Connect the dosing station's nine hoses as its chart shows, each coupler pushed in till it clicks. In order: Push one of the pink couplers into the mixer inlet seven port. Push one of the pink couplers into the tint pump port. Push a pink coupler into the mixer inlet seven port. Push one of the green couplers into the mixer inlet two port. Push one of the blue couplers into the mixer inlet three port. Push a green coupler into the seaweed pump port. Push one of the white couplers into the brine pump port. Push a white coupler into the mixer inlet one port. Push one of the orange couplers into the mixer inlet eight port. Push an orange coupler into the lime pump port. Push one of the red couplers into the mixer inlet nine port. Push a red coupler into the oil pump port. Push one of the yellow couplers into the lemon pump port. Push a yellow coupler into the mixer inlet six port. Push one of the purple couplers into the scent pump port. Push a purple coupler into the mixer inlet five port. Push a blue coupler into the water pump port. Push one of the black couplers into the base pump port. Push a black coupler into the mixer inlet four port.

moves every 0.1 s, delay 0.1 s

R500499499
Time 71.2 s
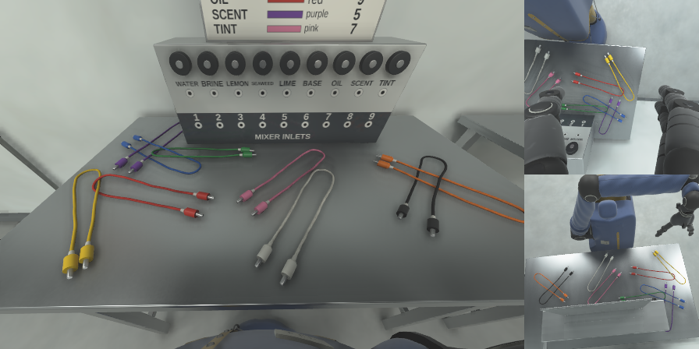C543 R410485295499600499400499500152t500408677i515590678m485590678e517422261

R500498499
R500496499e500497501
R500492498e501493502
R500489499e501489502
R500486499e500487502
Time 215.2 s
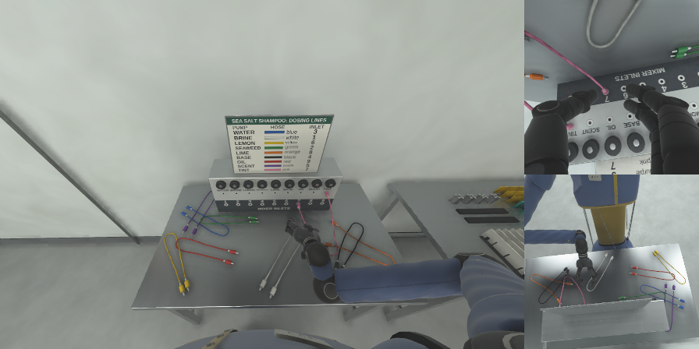C543 R545689362499561579403480514043t500466677i515532678m485532678e655637290

R451508509501491493500t500505500i500495500m500495500e464547478
R448509511501491494500t500505500i500495500m500495500e461545477
R448510512501491495500t500505500i500495500m500495500e460542475
R449509512502491495500t500505500i500495500m500495500e461533485
R449509511502491495500t500505500i500495500m500495500
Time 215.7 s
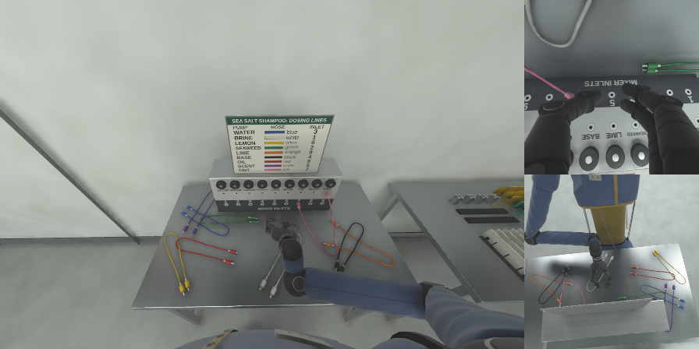C543 R520695368493562578400491498028t500474677i515525678m485525678e633663278

R449509511502491495500t500505500i500495500m500495500
R449510512502491495500t500505500i500495500m500495500
R448509512502492495500t500505500i500495500m500495500e470506521
R449509512502492495500t500505500i500495500m500495500e471504521
R449509511502491495500t500505500i500495500m500495500e474503518
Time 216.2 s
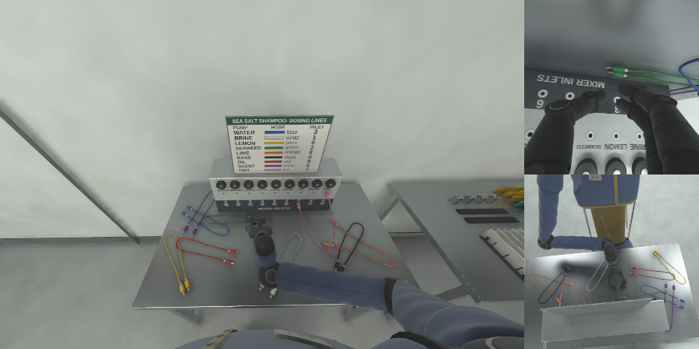C543 R493701376488561579401501483013t500482677i515517678m485517678e612673284

R451509512502491496500t500505500i500495500m500495500e477503515
R454509514502491496500t500505500i500495500m500495500
R462510519502492496500t500505500i500495500m500495500
R471509523502493497500t500505500i500494500m500495500
R482507522501494498500t500503499i500497499m500497499
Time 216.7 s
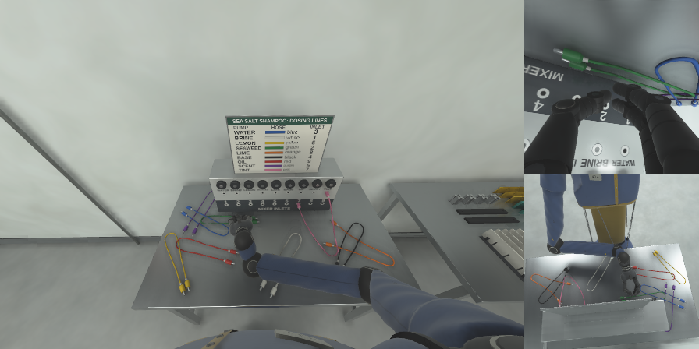C543 R469708387482559579406512469000t500490677i515509678m485509678e596675294

R491504516500496499500t500511495i500491496m500491496
R497502508t500519490i500484493m500484493
Rt500524487i500481491m500481491
Rt500516491i500487494m500487494
Rt500510495i500492497m500492497
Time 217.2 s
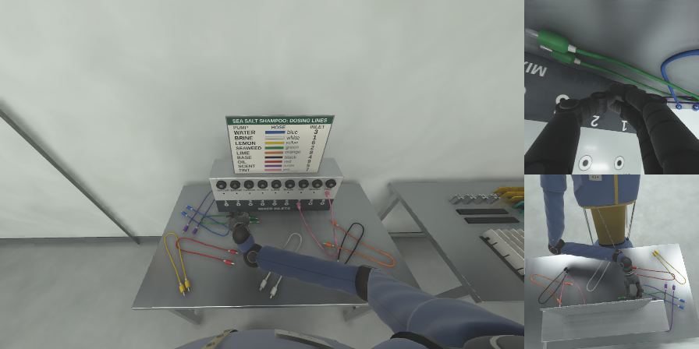C543 R467710391480559578407513466000t500496674i515504677m485504676e595675294

Rt500504498i500497499m500497499
Rt500498500i500501500m500501500
Rt500498500i500502500m500502500
R499501499i500501500
R499505499
R499510499
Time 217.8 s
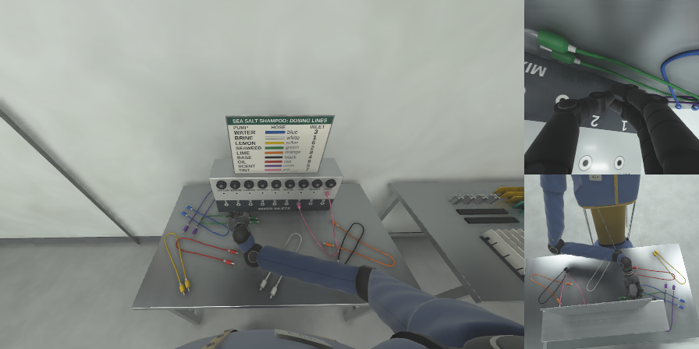C543 R467710391479559578407513466000t500493675i515506677m485506677e595675294

R499513499
R498511499
R499508499m500499500
R499504499
hold
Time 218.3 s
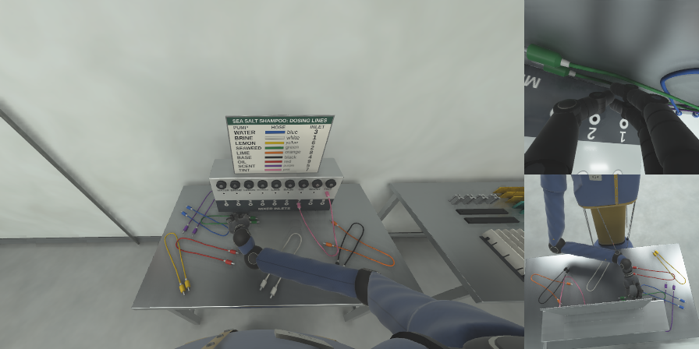C543 R467717391479559578407513466000t500493675i515506677m485507677e595676292

Ri500499500
Rt500501500
Rm500499500
R499499496
R499500493t500501500
R499500488
R498499484t500506498i500495498m500495498
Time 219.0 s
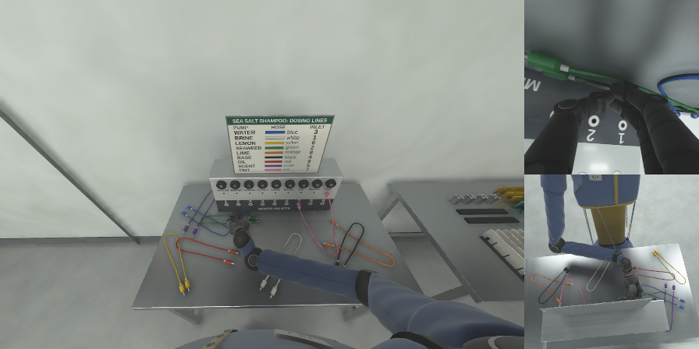C543 R467717390479559578407512466000t500493675i515506677m485506677e595676291

R498500482t500515493i500488495m500488495
R498500482t500523487i500481491m500481491
R498500481i500482491m500482491
R498500480
R498500480i500483491
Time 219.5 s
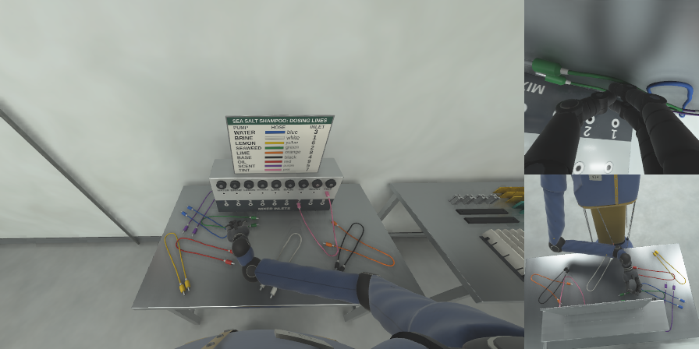C543 R466717380479559578407512466000t500496674i515504677m485504677e595677290

R498501479
R498501479
R498500479
R498500481
R499500485
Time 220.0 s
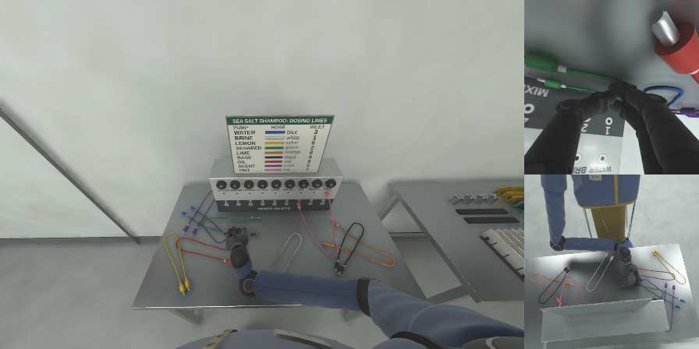C543 R465717369479559578407512466000t500496674i515504677m485504677e594679286

R499500490
hold
hold
hold
hold
R499498499
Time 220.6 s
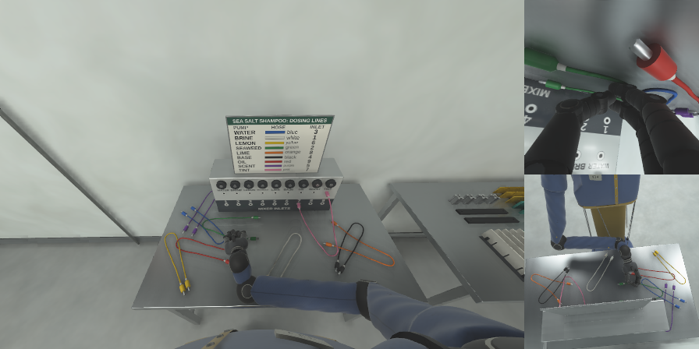C543 R465717367479559578407512466000t500496674i515504677m485504677e593680285

R499492498
R500485496
R503476488501500500500
R505471479e496507483
R506469473e490514468
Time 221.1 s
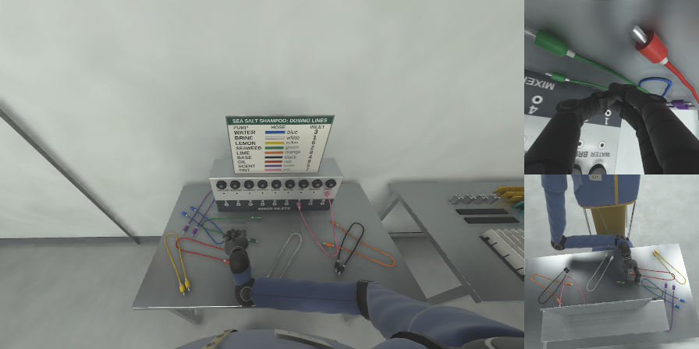C543 R467710363479559578407512465000t500496674i515504677m485504677e593680284

R506469471t500513493i500489495m500489495e487515468
R505473474t500510495i500492497m500492497e485515467
R505480481t500506497i500496498m500496498e485514463
R503489489t500501499i500499499m500499499e489510473
Rt500497500i500502500m500502500e495504489
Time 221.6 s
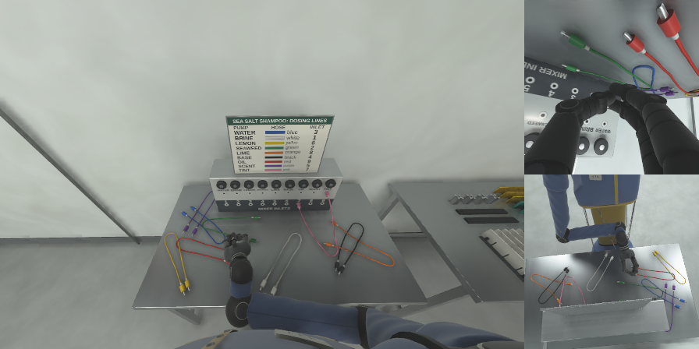C543 R470697350478559578407512465000t500495675i515505677m485505677e586688266

hold
hold
R503501507e506501494
R507502517501500501500e513501488
R512506528501501502500e520499484
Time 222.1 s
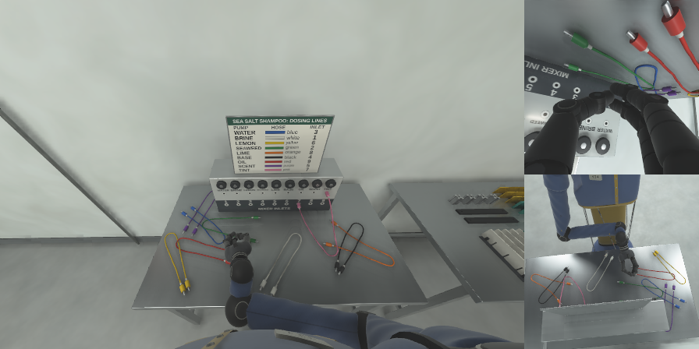C543 R471697353479559578407513466000t500493675i515506677m485506677e586688263

R516510536501501502500e529493497
R518511540502500502500
R519512541502500502500
R518512540501500502500
R517511539501500502500t500501500m500499500
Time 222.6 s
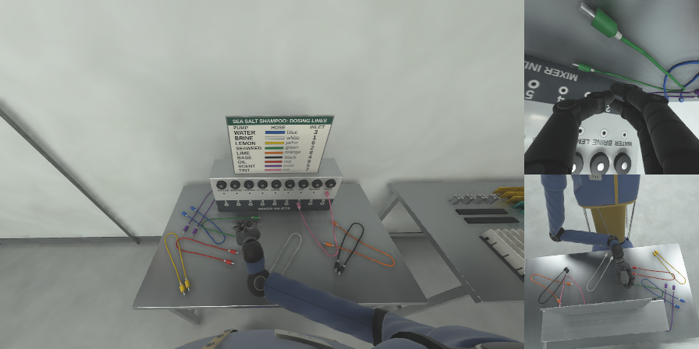C543 R480703373479556580406511468000t500493675i515506677m485506677e598685264

R515510539501500502500
R511510538501500502500i500499500
R504509535
R498508530
R495506520500499501500t500501500
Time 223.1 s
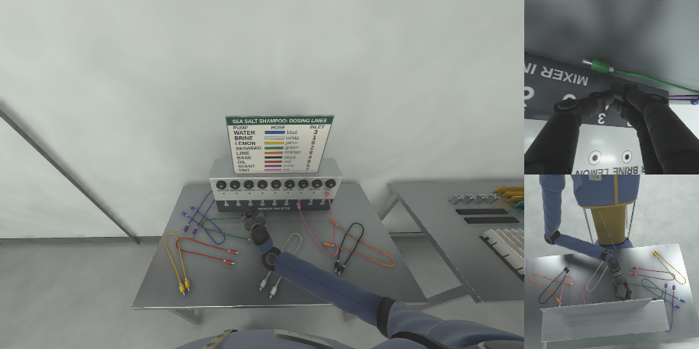C543 R486709394479555581405509469000t500493675i515506677m485506677e605681272

R496503512
R498500505m500499500
Rt500501500
hold
hold
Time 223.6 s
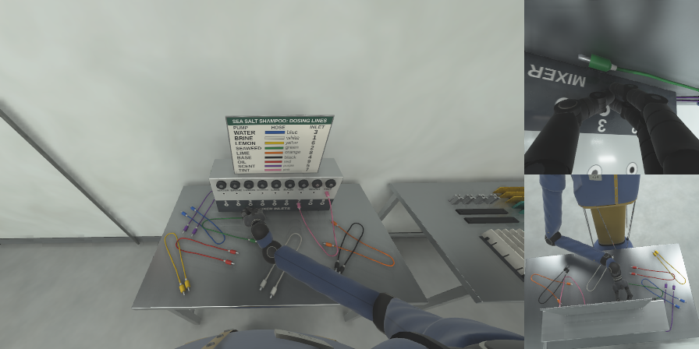C543 R485711399478554581405508469000t500493675i515506678m485506678e604680274

R499503499
R499507499
R498511499m500498500
R499513499
R499511499
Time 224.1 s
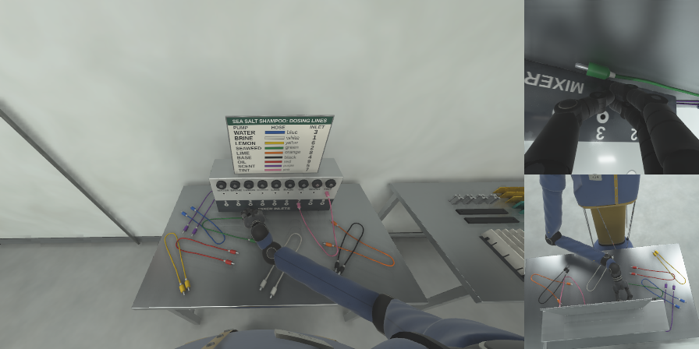C543 R485715399478554581405508468000t500493675i515506678m485506678e603681273

R499506498t500501500m500499499
R499503494t500510496i500492497m500492496
R499501490t500520490i500485493m500485492
R499501486t500524486i500481490m500481490
R499501482e505501494
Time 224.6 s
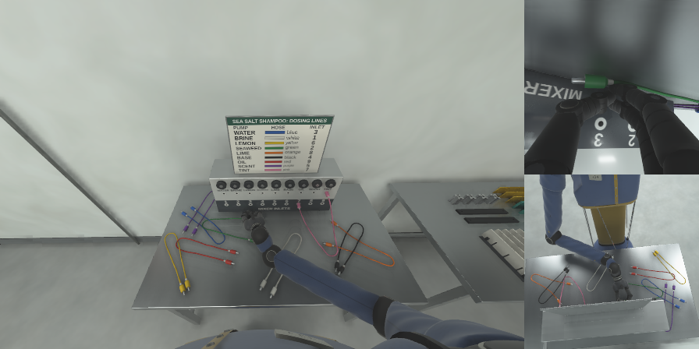C543 R485717397478554581405508469000t500496675i515504677m485505677e603681272

R500500480i500482491e506501493
R500500479e505501491
R499500478e503501489
R499500478e503501489
R499500477e503502489
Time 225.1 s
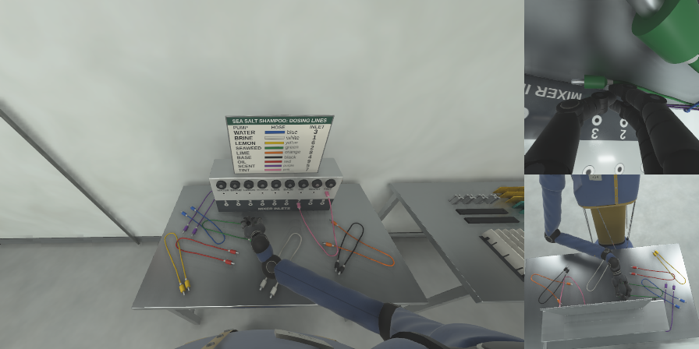C543 R485717386478554581405508468000t500497674i515504677m485504677e606682267

R499500477e502502488
R499501481e502502490
R499499486e501501493
R499493491e501500496
R500486492e502499499
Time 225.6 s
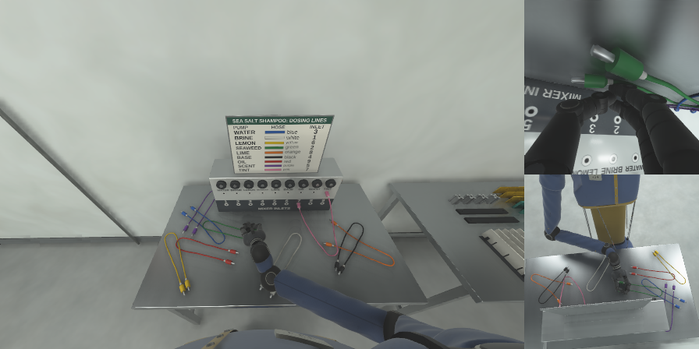C543 R485716377478554581405508468000t500497674i515504677m485504677e607683262

R503477486
R505471478
R507469471
R507470469
R506475473t500506498i500494498m500494498
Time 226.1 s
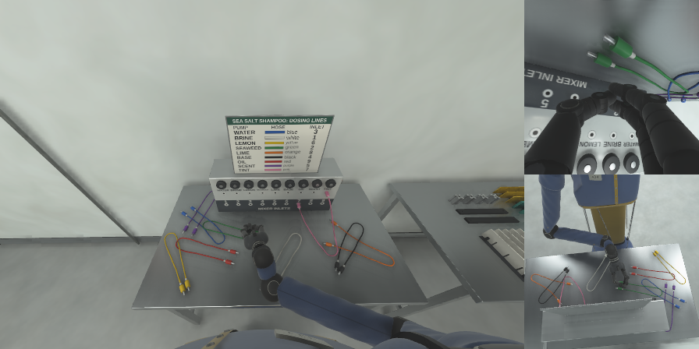C543 R488704367477555581406508468000t500497674i515504677m485504677e609682258

R504481480t500502499i500497499m500497499
R501489489t500499500i500500499m500500499
Rt500496501i500503501m500502501
Rt500497500m500502500
Rt500498500i500501500m500501500
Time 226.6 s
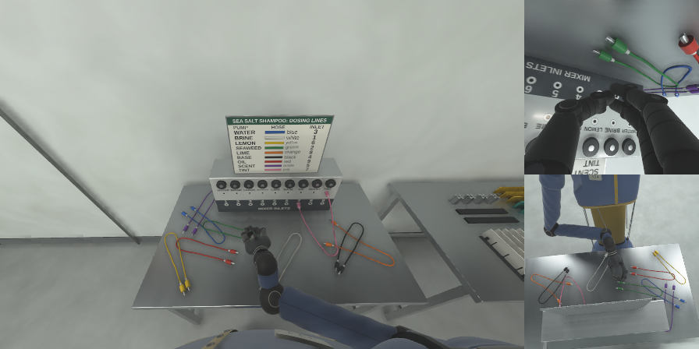C543 R490697360478555581406508468000t500494675i515506678m485506678e608684253

Rt500500499i500499500m500499500
Rt500501500m500499500e504498504
Re508494515
Ri500499499e511490526
Re512488531
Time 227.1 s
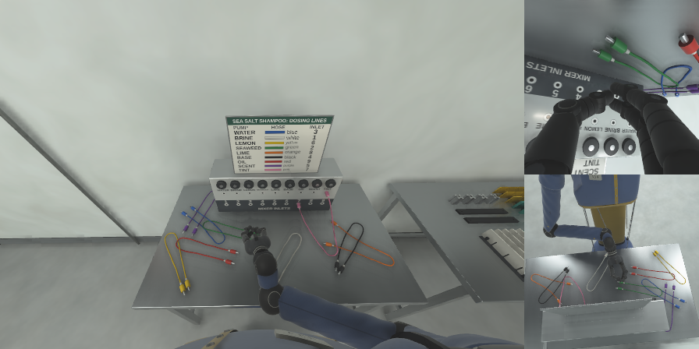C543 R490697360478554581405508469000t500493676i515506678m485506678e609683256

Rt500501500m500499500e512488532
R499499499t500502500e511487532
Ri500498500m500498500e509487532
Rt500501500m500498499e508486532
Ri500499500m500499499e507485532
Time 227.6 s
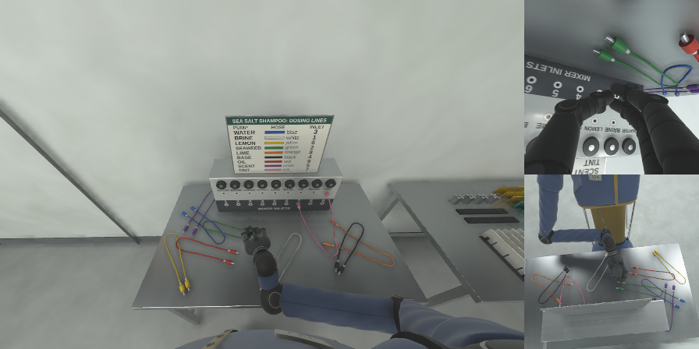C543 R490697360478554581405508469000t500493676i515507678m485506678e614677272

Rt500499500e506485532
Rt500499500e505485531
Rt500501500e504484531
Ri500498500m500499500e502483531
R498499499e501484530
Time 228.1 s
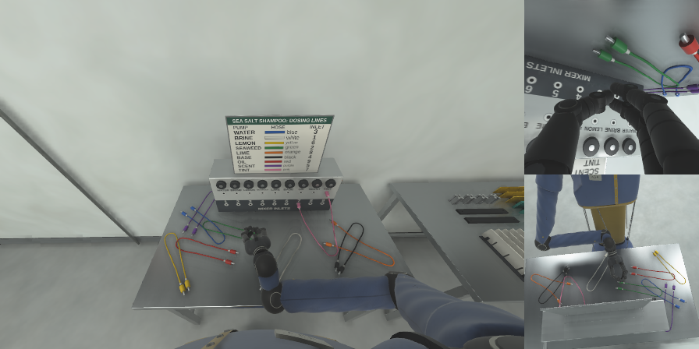C543 R490697360478554581405508469000t500493676i515506678m485506678e616668291

Rt500500499i500499500e500484530
Rt500499500m500499500e499483530
Rt500499500e498483528
R499499499t500501500i500499499e498485523
Re500490515
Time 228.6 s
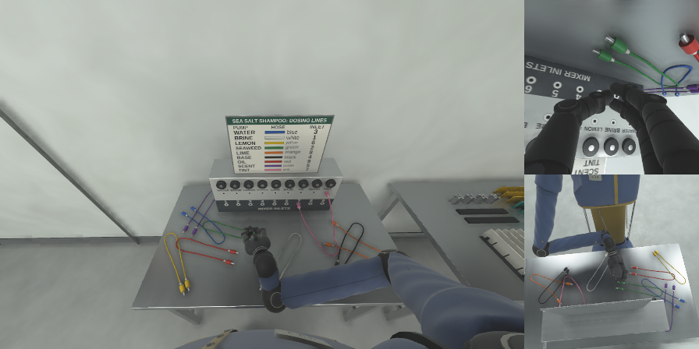C543 R490697360478554581405508469000t500492676i515506679m485506678e615662303

Rt500502500
hold
Rt500501500
Ri500499500
Ri500499500
Ri500499500
Rt500499500i500500499
Rt500499500
Rt500501500
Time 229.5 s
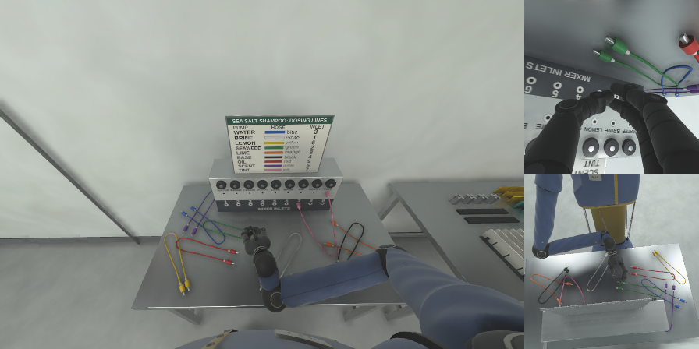C543 R490697360478554581405508469000t500493677i515507678m485506678e614660307

Ri500499500
Rm500499499
hold
Rt500500499i500499500m500500499
hold
Rm500499500
Rt500502500i500498499m500498500
hold
hold
Rt500501500i500499500m500499500
Rt500499500i500500499m500500499
Ri500500499
Ri500499500
Rt500502500i500498500m500498500
Rt500502500m500498500
Ri500499500m500499500
Rt500499500i500500499
hold
hold
Rt500501499i500499500
Rt500502499
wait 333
R504495501498498502500t500501500e526485500
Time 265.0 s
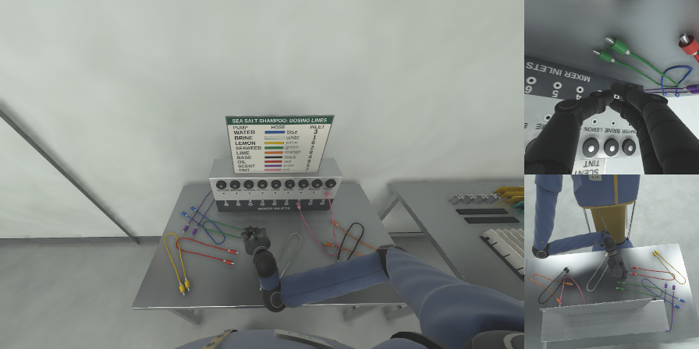C543 R490697360478554581405508469000t500493676i515507678m485506678e614660307

R508491504497495505500t500496500i500503500m500504500e550470499
R511490505496494506500t500488500i500512500m500512500e560456505
R512491504495493506500t500483500i500515500m500515500e560447509
R512490504495493506500t500486500i500514500m500514500e558443508
R511490503494492507500i500509500e555443504
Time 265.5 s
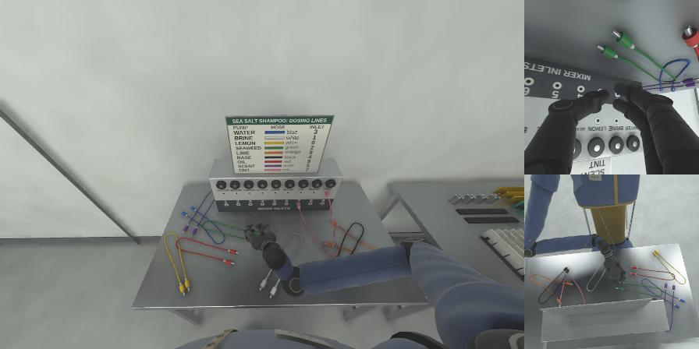C543 R494694363469557576407500462010t500482677i515516678m485516678e633646308

R512490504493492507500e552443502
R515490504493491507500e547444500
R517488506492490508500t500499500
R519487508490489509500
R521489509491496507500
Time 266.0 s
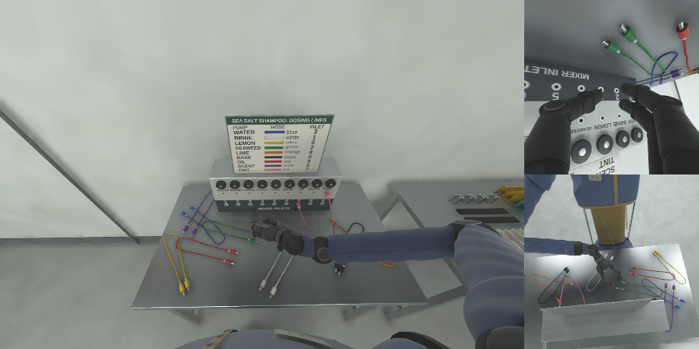C543 R500689366452559565414484451027t500474676i515524678m485524678e656620308

R520494509495507504500
R520497512498514501500
R524498515500517500500
R529499518500518500500e504503491
R533500519500519500500e504502492
